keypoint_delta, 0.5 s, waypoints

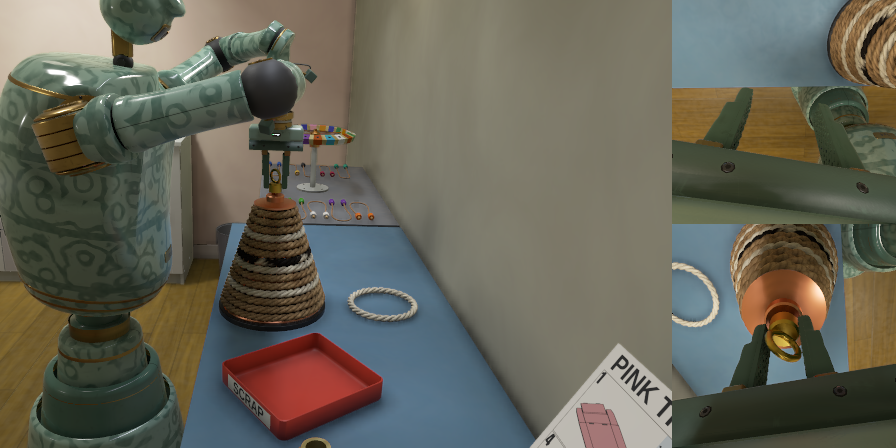R -112 307 1209, 1 100 0, -100 1 -9, 27. L -139 230 1445, 0 100 0, -15 0 -99, 58. Base. Camera 598, 2 31 95, 100 -6 0

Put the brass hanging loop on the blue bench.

R499498499469501531533501470 L500500500 B500500500
